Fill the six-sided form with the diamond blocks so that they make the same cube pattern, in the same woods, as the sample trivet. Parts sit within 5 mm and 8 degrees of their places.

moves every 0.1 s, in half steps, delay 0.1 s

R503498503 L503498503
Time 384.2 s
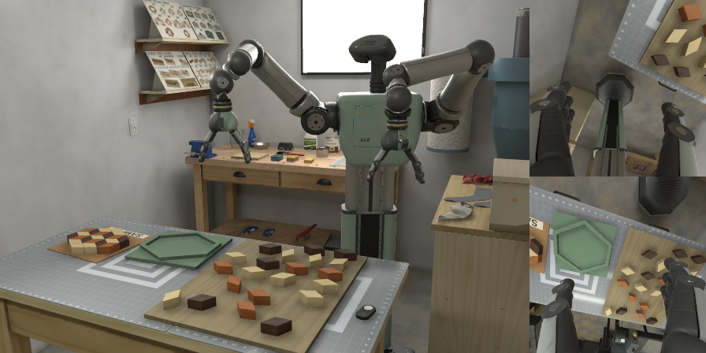C514 R467575625500600500600500493126t500425645i523574647m500574647r477574647e487495699 L596590606500600501400500508126t500576645i523426647m500426647r477426647e664502636

Li500498499r500498499
Li500490495r500490495
Li500486493r500486493
Li500480489r500480489
Li500485491r500485491
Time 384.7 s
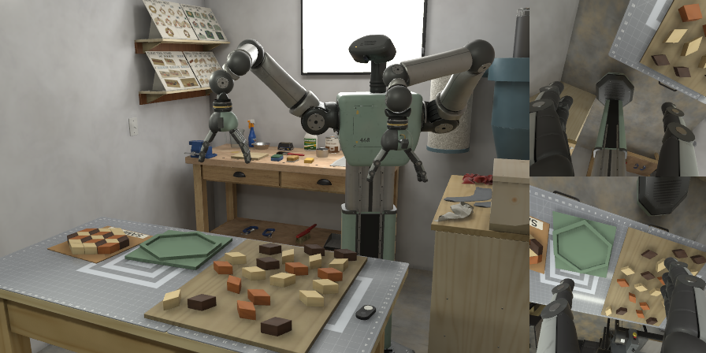C514 R467575625500600500600500493126t500425645i523574647m500574647r477574647e487495699 L596590606500600501400500508126t500576645i523415642m500426647r477415642e664502636

Li500487491r500487491
Li500491493r500491493
hold
hold
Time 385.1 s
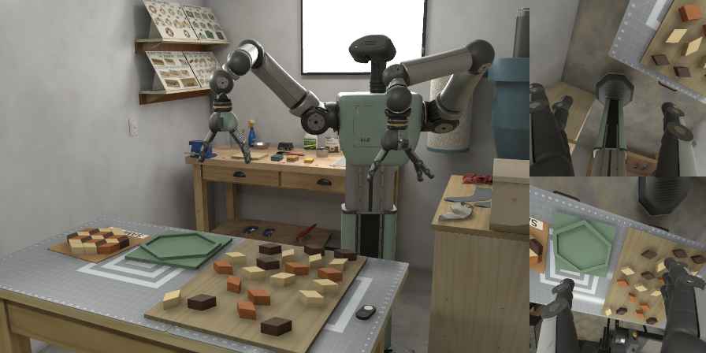C514 R467575625500600500600500493126t500425645i523574647m500574647r477574647e487495698 L596590606500600501400500508126t500576645i523399631m500426647r477399631e664502636

B501498498
B503492493
B506483486
B510474478
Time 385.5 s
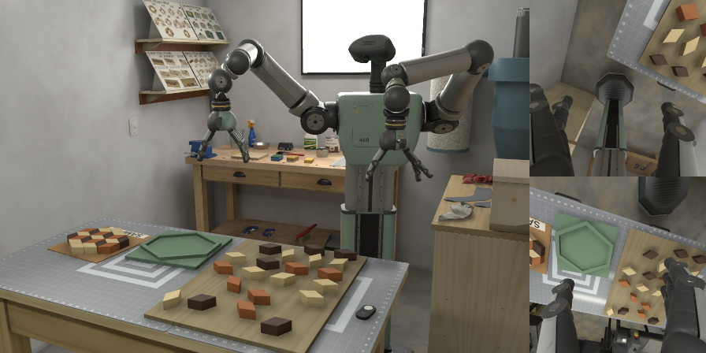C514 R464574626499600500600501491126t500425645i523574647m500574647r477574647e485495699 L593590606500600501400499509126t500576645i523398630m500426647r477398630e662502636

B513466471
B514460466
B516453461
B518448457
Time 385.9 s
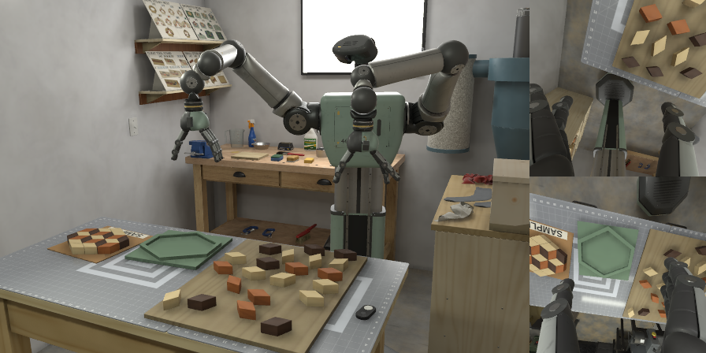C514 R439575635500600500598501482126t500425645i523574647m500574647r477574647e469495705 L566590603500600501402500518126t500576645i523398630m500426647r477398630e640502628

B519444453
B520441449
B521439448
B521438448
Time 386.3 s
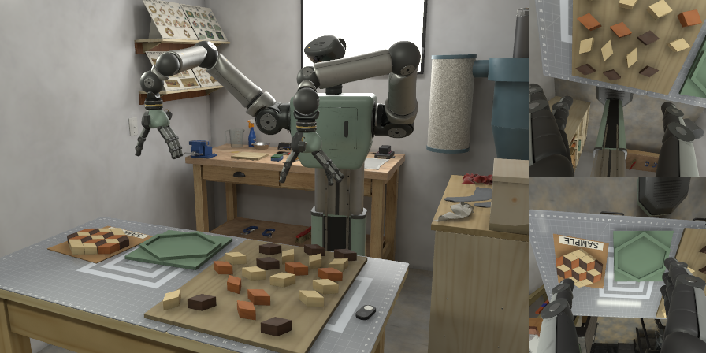C514 R402575655500600500595500468126t500425645i523574647m500574647r477574647e443495719 L523590605500600501405500532126t500576645i523398630m500426647r477398630e602502618

B520439449
B519442450
B519445453
B518450457
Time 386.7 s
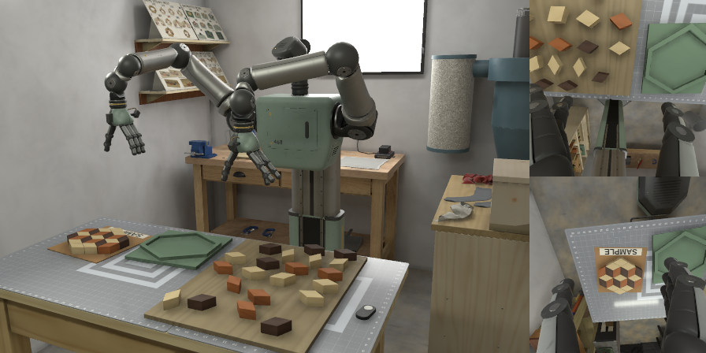C514 R366576681500600500589500454126t500425645i523574647m500574647r477574647e417495739 L478590613501600501411500546126t500576645i523398630m500426647r477398630e558502614

B516454461
B513461467
B511468473
B509476479
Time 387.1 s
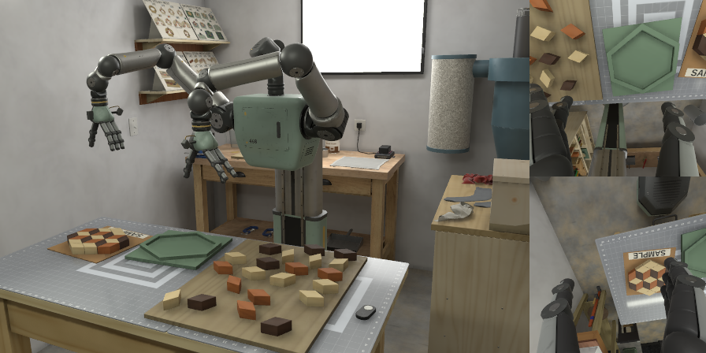C514 R343575704500600500583500444126t500425645i523574647m500574647r477574647e399495756 L447590623501600501417500556126t500576645i523398630m500426647r477398630e525502616

B506485487
B503493494
hold
hold
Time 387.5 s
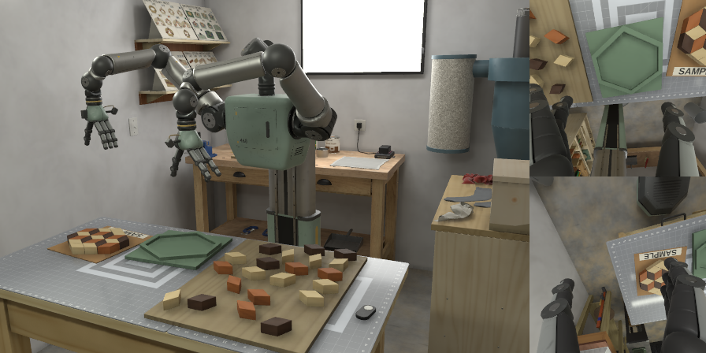C514 R337575711500600500581500442126t500425645i523574647m500574647r477574647e393495763 L438590627501600501419500559126t500576645i523398630m500426647r477398630e513502617

hold
hold
hold
hold
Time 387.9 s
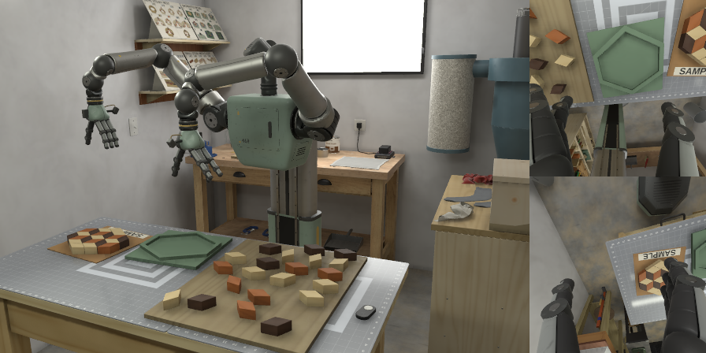C514 R338575710500600500581500442126t500425645i523574647m500574647r477574647e393495763 L438590627500600501419500559126t500576645i523398630m500426647r477398630e512502617

hold
hold
hold
hold
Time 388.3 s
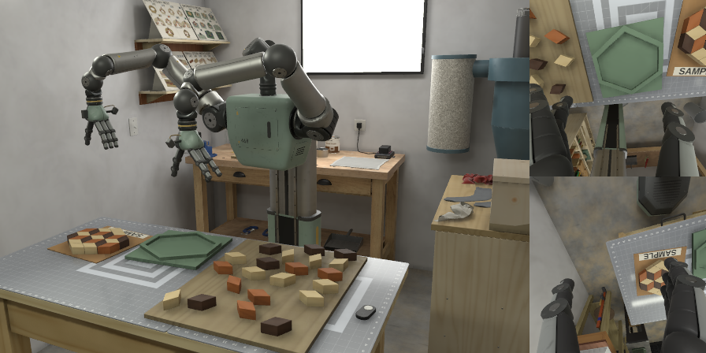C514 R337575711500600500581500442126t500425645i523574647m500574647r477574647e393495763 L438590627500600501419500559126t500576645i523398630m500426647r477398630e512502617

E512500
E536500
E568500
E601500
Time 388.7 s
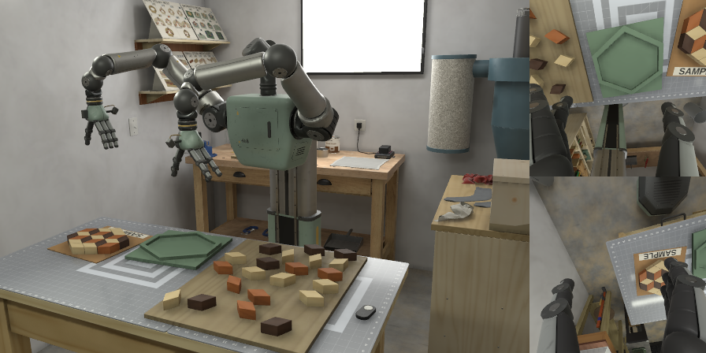C514 R337575711500600500581500442126t500425645i523574647m500574647r477574647e393495763 L438590627500600501419500559126t500576645i523398630m500426647r477398630e512502617

E627500
E643500
E649500
E643500
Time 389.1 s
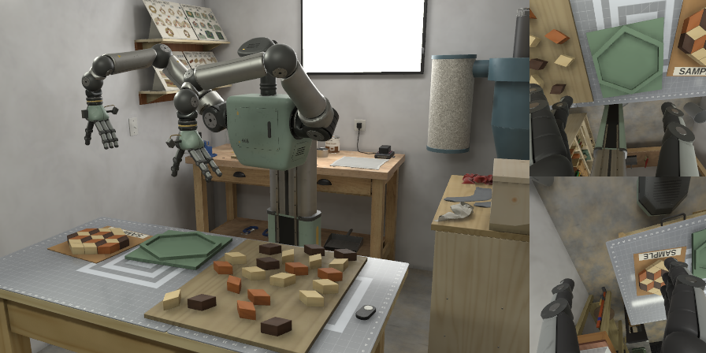C514 R337575711500600500581500442126t500425645i523574647m500574647r477574647e393495763 L438590627500600501419500559126t500576645i523398630m500426647r477398630e512502617

E626500
E599500
E563500
hold
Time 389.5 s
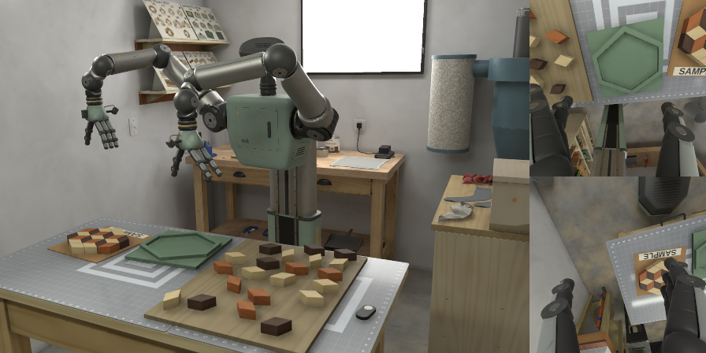C514 R337575711500600500581500442126t500425645i523574647m500574647r477574647e393495763 L438590627500600501419500559126t500576645i523398630m500426647r477398630e512502617

hold
hold
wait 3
L506498499t500499500m500501500
L509500496500496500500t500496500m500504500e501492506
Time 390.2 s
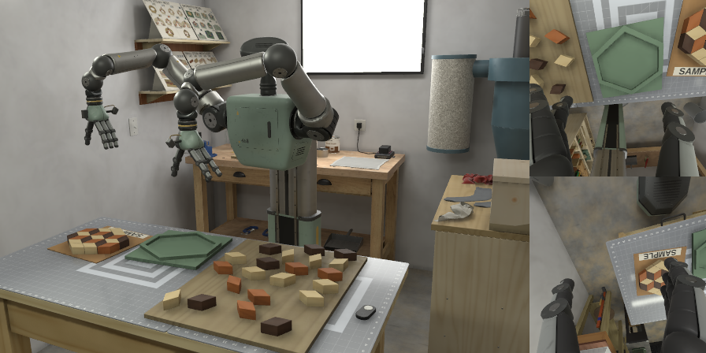C514 R337575711500600500581500442126t500425645i523574647m500574647r477574647e393495763 L438590627500600501419500559126t500576645i523398630m500426647r477398630e512502617

L520500486500488500500t500493500m500508500e513488504
L532500476500482500500t500490500m500510500e527494491
L552504460500478500500t500489500m500510500e542502476
L565510445500476500500t500491500m500510500
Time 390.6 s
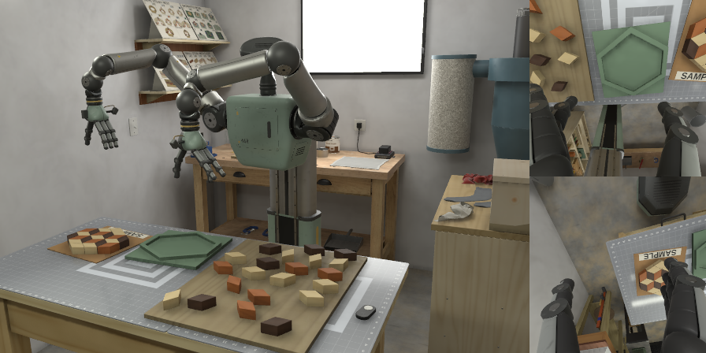C514 R337575711500600500581500442126t500425645i523574647m500574647r477574647e393495763 L442590624501600501415500552117t500569645i523398630m500434647r477398630e516501617

L574514437500474500500t500493500m500510500
L577518435500474500500t500494500m500511500
L578520437498476500500t500494499m500511499
L578522437498476500500t500493499m500511497
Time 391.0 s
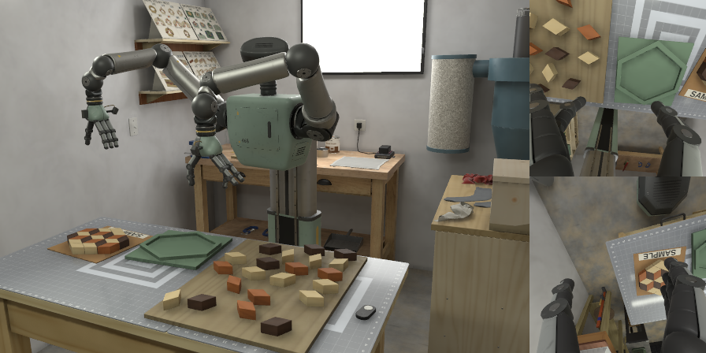C514 R338575710500600500581500442126t500425645i523574647m500574647r477574647e393495763 L456594611500600501406500535095t500559646i523398630m500447647r477398630e530503609

L578524437500474500500t500493499m500511493
L578526437500474500500t500492500m500511489e559520481
L577528435500474500500t500491499m500510487e558518485
L577528435500476500500t500491495m500504493
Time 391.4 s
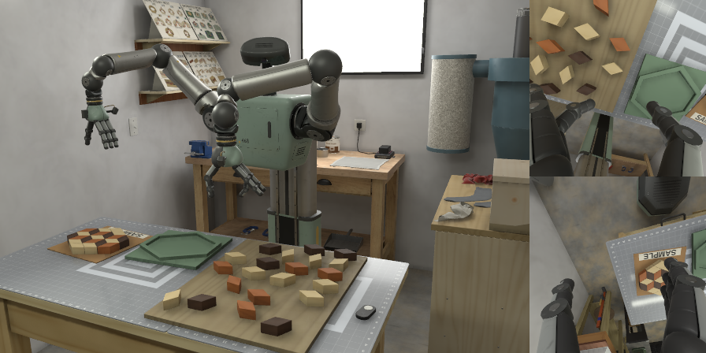C514 R337575711500600500581500442126t500425645i523574647m500574647r477574647e393495763 L472599597500600501401500517072t500552645i523398630m500462640r477398630e545508603

L577532435498476498500t500491492m500504495
L580534436498474498500t500491489m500503498
L578536437500474500500t500491487
L578538437500476500500t500492493m500500499
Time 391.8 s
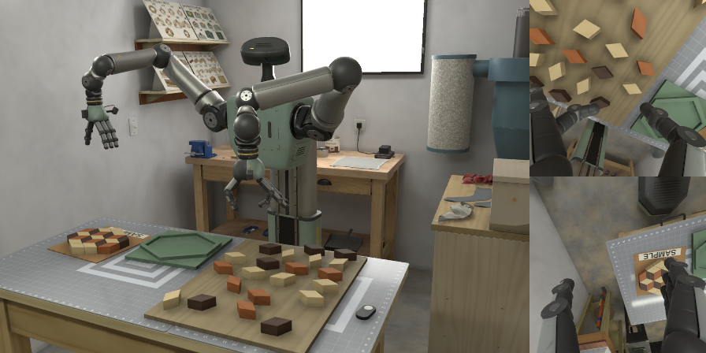C514 R337575711500600500581500442126t500425645i523574647m500574647r477574647e393495763 L488606583500600500400500498053t500540638i523398630m500469631r477398630e558514600

L577540435498476500500t500499502i500501501m500504499r500501501
L575540435498474500500t500504503i500499499m500501500r500499499
L576542437500474498500t500501498
L578544437500474498500t500496496
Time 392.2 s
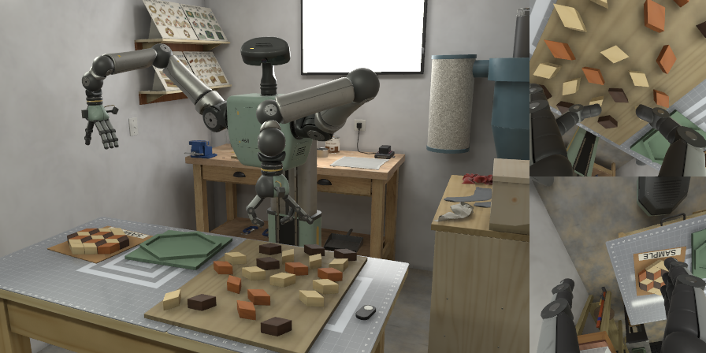C514 R338575710500600500581500442126t500425645i523574647m500574647r477574647e393495763 L504615568499600501402500479046t500535633i523399630m500471630r477399630e570522598

L577544435498476500500t500498499i500500499m500503499r500500499
L576546437498476500500t500499499i500499499m500499500r500499499
L572548440498474500500t500501500m500501500e519546492
L565548447498476500500t500498499i500499499m500503499r500498499e515548491
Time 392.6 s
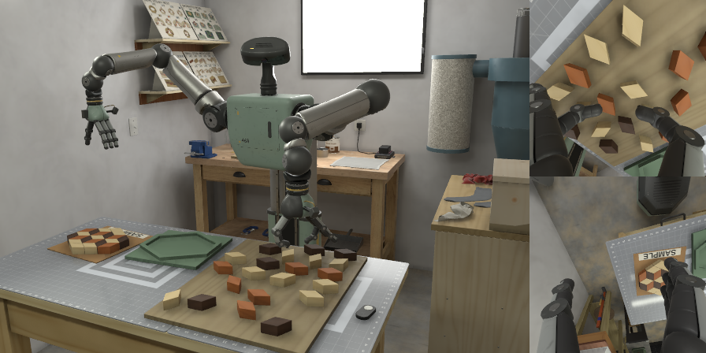C514 R338575710500600500581500442126t500425645i523574647m500574647r477574647e393495763 L521625554500600501408500461043t500533630i523400632m500472630r477400632e576529598

L555544457500476500500i500502502m500504499r500502502e504538491
L542536466498478498500i500504503r500505504e499526492
L527524479498486498500i500496496m500496501r500497497e497520494
L514514489498492500500e499516496
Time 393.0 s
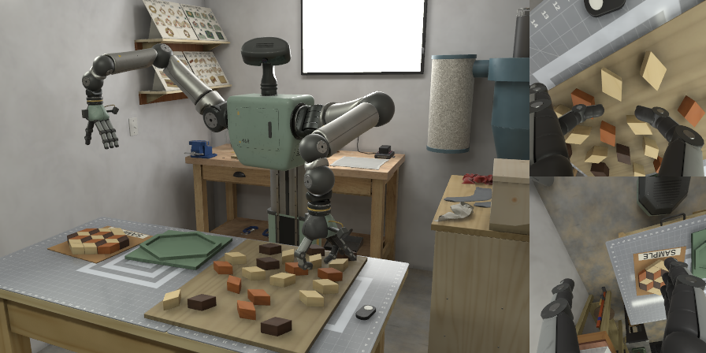C514 R338575710500600500581500442126t500425645i523574647m500574647r477574647e393495763 L533635544500600501416500445039t500532629i523403634m500475629r477402633e579538596

L506506497m500496501
L502500502r500498498
hold
hold
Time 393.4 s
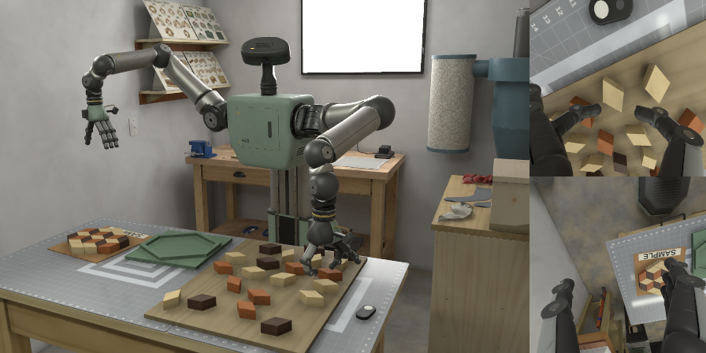C514 R338575710500600500581500442126t500425645i523574647m500574647r477574647e393495763 L535637542500600500418500442043t500531629i523398629m500471631r477398629e579540596

hold
hold
L501498504
hold
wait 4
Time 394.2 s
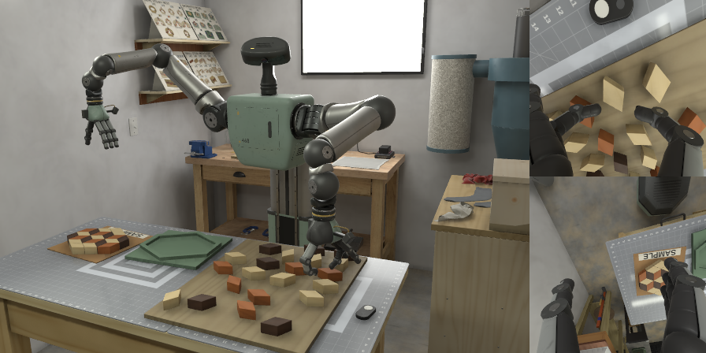C514 R338575710500600500581500442126t500425645i523574647m500574647r477574647e393495763 L535637542500600500418500442043t500531629i523397629m500471631r477398629e580540596

hold
L503510507
L506524511500498500500
L508526511
L507522507
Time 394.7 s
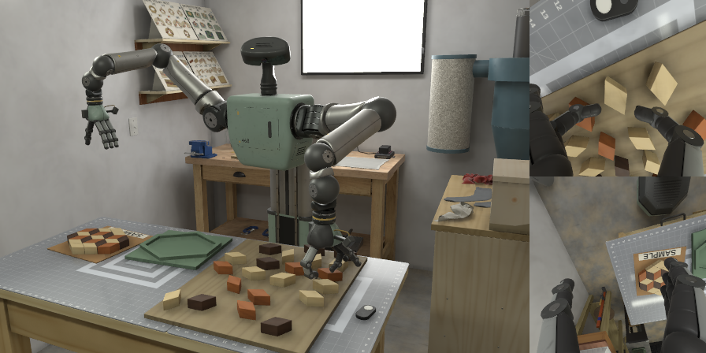C514 R338575710500600500581500442126t500425645i523574647m500574647r477574647e393495763 L535640543500600500419500442043t500531629i523397629m500471631r477398629e580541596

L505522505e499522496
L503524504t500497500m500502500e499524496
L501516504t500494500m500505500
L500506502500500500500
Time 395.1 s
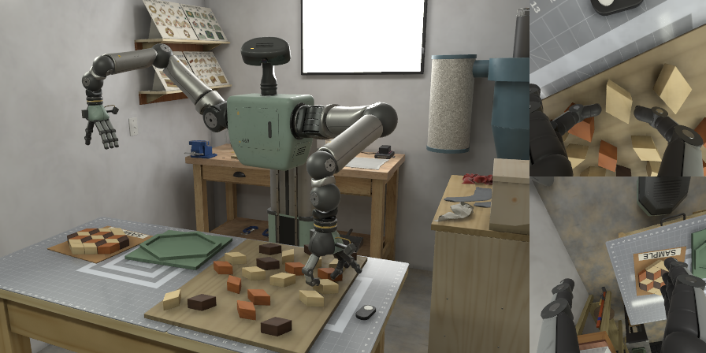C514 R338575710500600500581500442126t500425645i523574647m500574647r477574647e393495763 L536646544500600500419500442041t500530629i523397629m500472631r477398629e581545596

Lt500495500m500505500
Lm500505500
L500498502m500505500
Lt500502499m500501499
Lt500500498i500503503m500504498r500503503
Lt500499498i500506505r500506505
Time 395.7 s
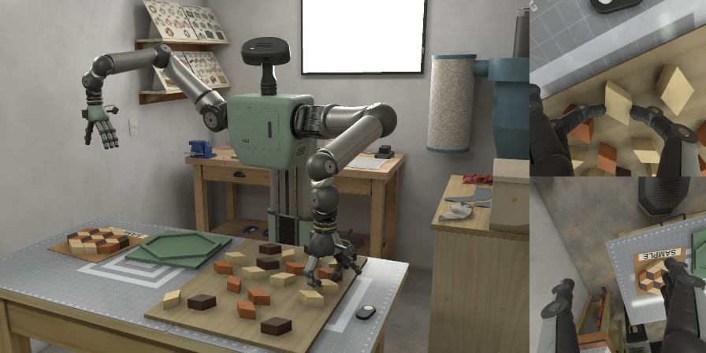C514 R338575710500600500581500442126t500425645i523574647m500574647r477574647e393495763 L536646544500600500419500442031t500526630i523397629m500477631r477398629e581545596

Lt500497499i500506505m500505499r500506505
Li500506505r500506505
Li500506505r500506505
L502496502i500507505r500507505
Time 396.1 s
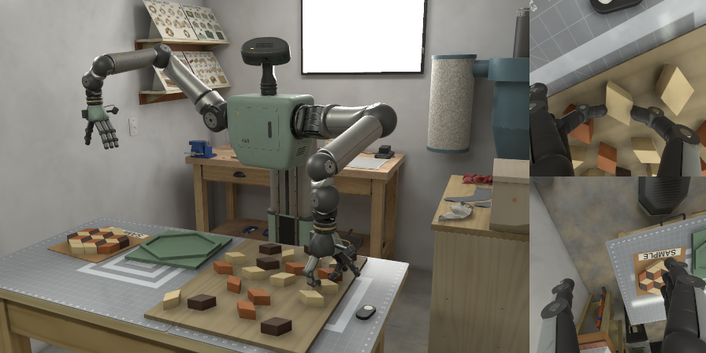C514 R338575710500600500581500442126t500425645i523574647m500574647r477574647e393495763 L536646544500600500419500442030t500526629i523403634m500479630r477404634e581545595

L502490502i500506504
L500474502t500496499m500505498
L499460504i500504502r500503502
L495454507i500504502r500504502
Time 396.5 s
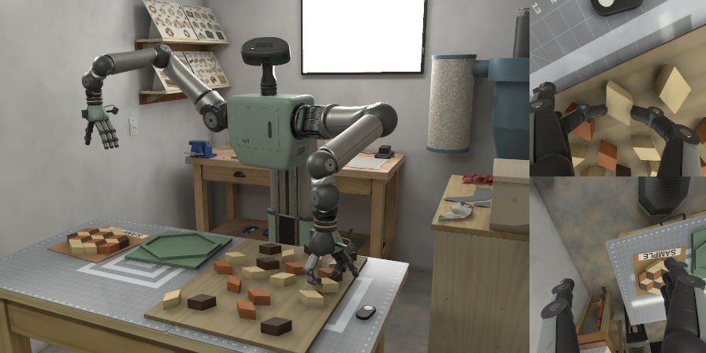C514 R338575710500600500581500442126t500425645i523574647m500574647r477574647e393495763 L536644544500600500419500442030t500526629i523410639m500479630r477410639e581544596

L486454511i500504502
L467464520
L447476532i500502501r500502501
L426486542
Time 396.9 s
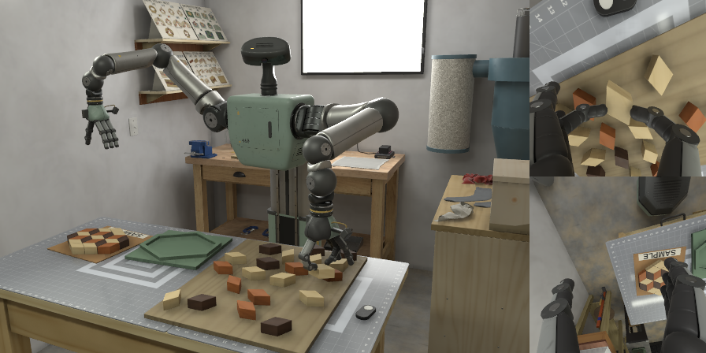C514 R338575711500600500581500442126t500425645i523574647m500574647r477574647e393495763 L532635546500600500419500441029t500526629i523414641m500479630r477414641e582541596

L412488551500498500500
L406490554e446484486
L405490556
L404492554
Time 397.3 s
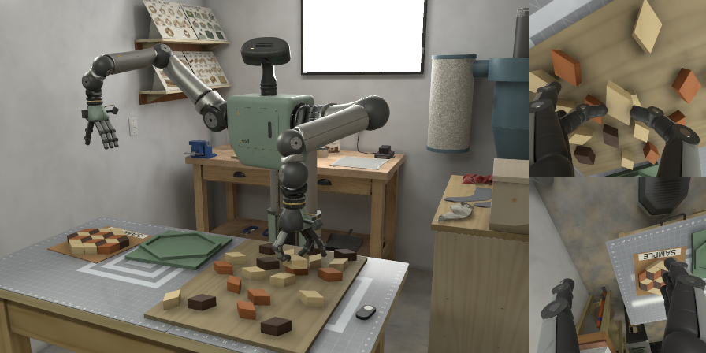C514 R338575710500600501581500442126t500425645i523574647m500574647r477574647e393495763 L514632556500600500419500441029t500526629i523415642m500479630r477416642e573539594

L406494554
L406494554
L406496554500498502500e421492492
L406496554e413476500
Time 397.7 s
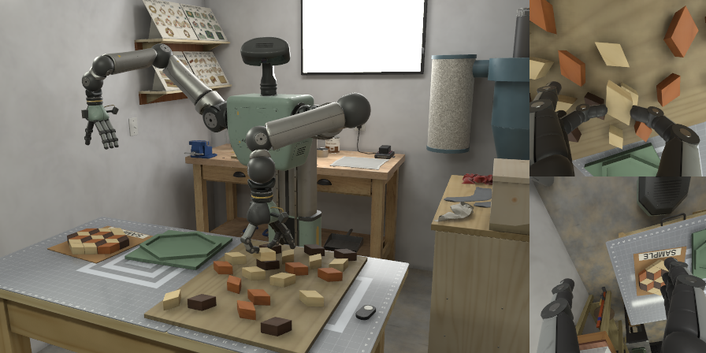C514 R338575710500600500581500442126t500425645i523574647m500574647r477574647e393495763 L493631568500600500419500441029t500526629i523415642m500479630r477416642e559537591

L406496554e409478505
L406498554e410490507
L406500554
L408500554500498500500
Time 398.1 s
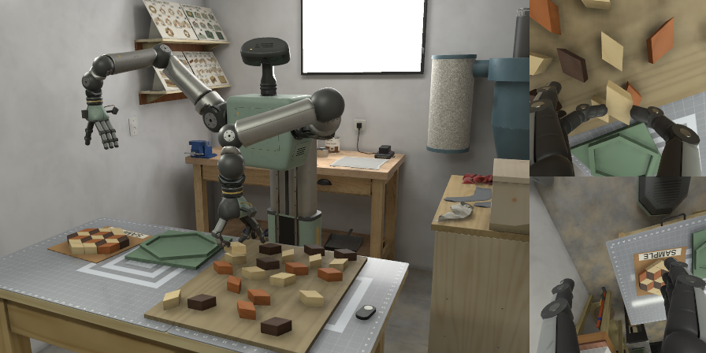C514 R337575711500600500581500442126t500425645i523574647m500574647r477574647e393495763 L472631579500600500420500440029t500526629i523415642m500479630r477416642e541533592

L406502554
L408502554
L407504556
L408504554
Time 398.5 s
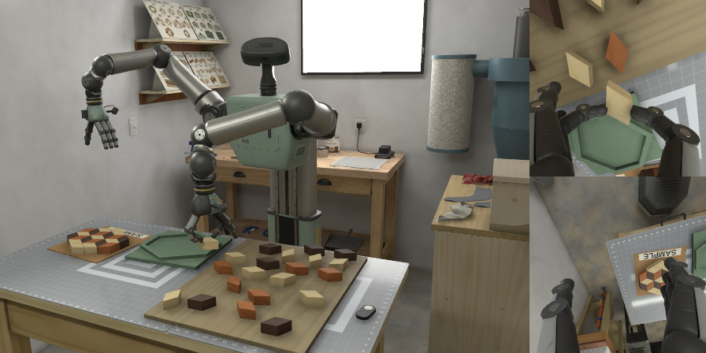C514 R337575711500600500581500442126t500425645i523574647m500574647r477574647e393495763 L451632591501600500421501439029t500526629i523416642m500479630r477416642e521535596

L408504554500498502500
L414508551
L421512547
L436514538
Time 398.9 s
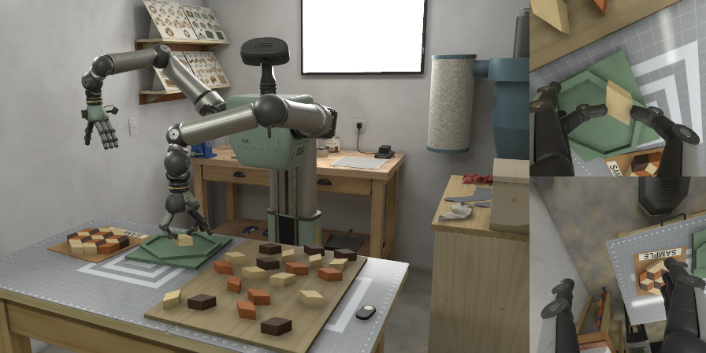C514 R337575711500600500581500442126t500425645i523574647m500574647r477574647e393495763 L431633602501600500421501438029t500526629i523416642m500479630r477416642e501538604

L451514530
L471514520
L486510511
hold
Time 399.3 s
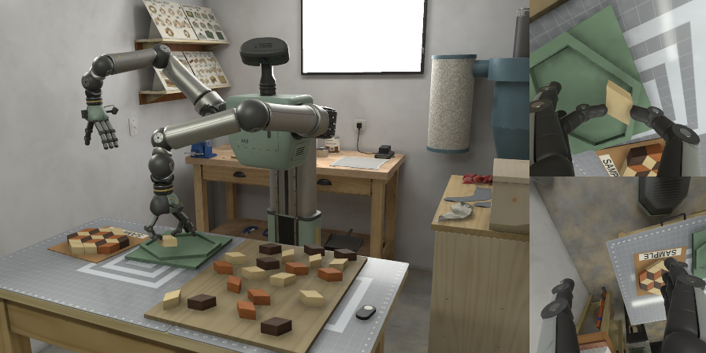C514 R337575711500600500581500442126t500425645i523574647m500574647r477574647e393495763 L419637609501600500421501438029t500526629i523416642m500479630r477416642e490542612

hold
hold
hold
L502498502
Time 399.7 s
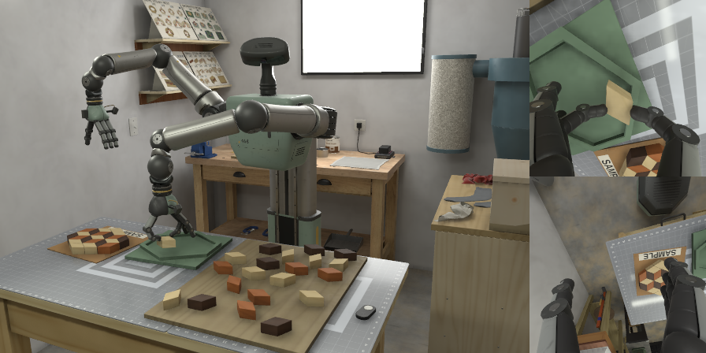C514 R337575711500600500581500442126t500425645i523574647m500574647r477574647e393495763 L418637609500600500421500438029t500526629i523416642m500479630r477416642e489542613

hold
hold
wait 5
L506498499
L508498499
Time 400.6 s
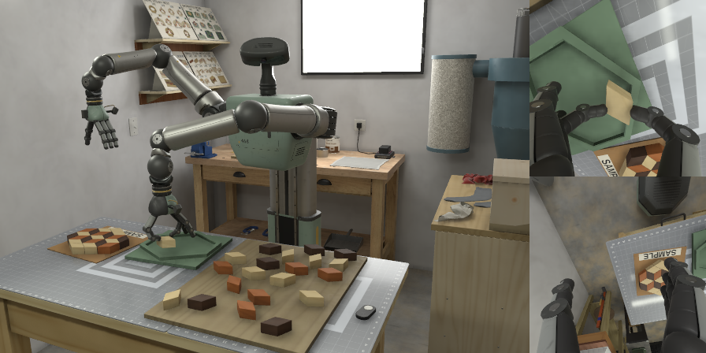C514 R337575711500600500581500442126t500425645i523574647m500574647r477574647e393495763 L418637609500600500421500438029t500526629i523416642m500479630r477416642e489542613

hold
L504498501
hold
hold
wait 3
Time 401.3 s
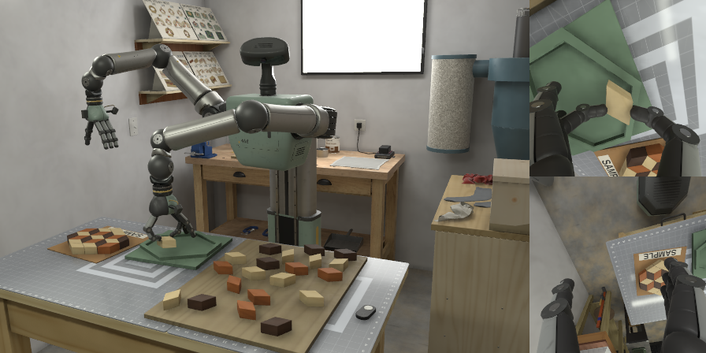C514 R337575711500600500581500442126t500425645i523574647m500574647r477574647e393495763 L419637609500600500421500438029t500526629i523416642m500479630r477416642e490542612

L504508499500498500500
L504516497500496500500e493508505
L504518497
L502514500
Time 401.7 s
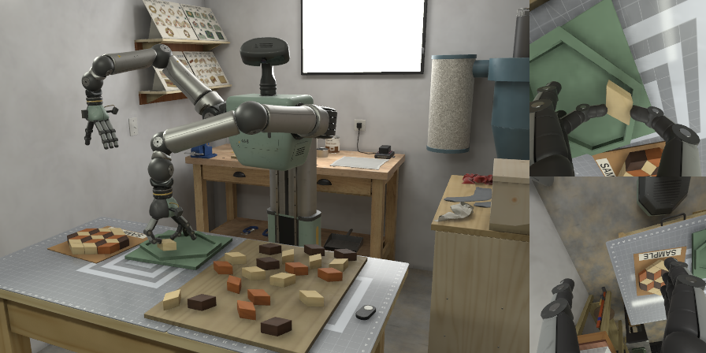C514 R337575711500600500581500442126t500425645i523574647m500574647r477574647e393495763 L419640609500600500422500437029t500526629i523416642m500479630r477416642e489543612

L504514501
L504514499
L502514500
L502514500
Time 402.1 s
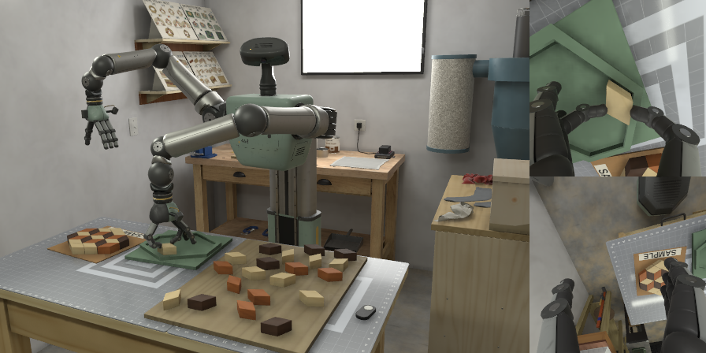C514 R337575711500600500581500442126t500425645i523574647m500574647r477574647e393495763 L419643608500600500422501437029t500526629i523416642m500479630r477416642e489545613

L502510500
hold
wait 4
L502500500t500498499m500503499
Lt500501500m500501500
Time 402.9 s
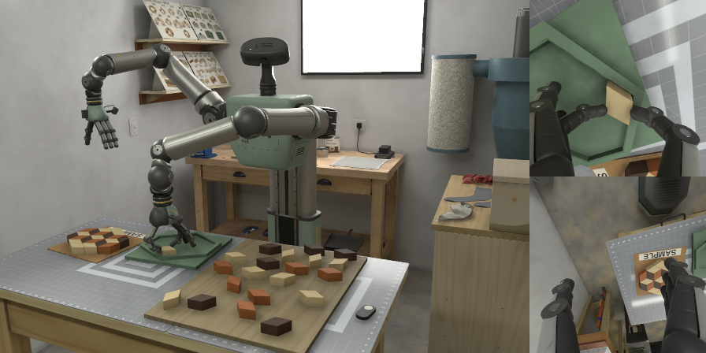C514 R337575711500600500581500442126t500425645i523574647m500574647r477574647e393495763 L418645608500600500422500437029t500526629i523416642m500479630r477416642e488547613

L502498500m500499500
L504494499
L506484499t500502500m500498500
L512476498500498500500t500503500i500494497m500496500r500494497
